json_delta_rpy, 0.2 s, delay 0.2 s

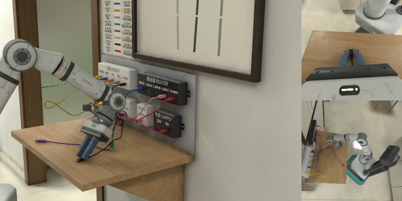R 430 138 22, -44 -49 -75, -75 66 0, 23. Base. Camera 754 -1305 564, -6 97 -23, 100 6 0

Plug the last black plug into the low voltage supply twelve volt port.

{"arm": {"position": {"x": 0.0, "y": 0.0, "z": 0.5}, "grip": 0.00}}
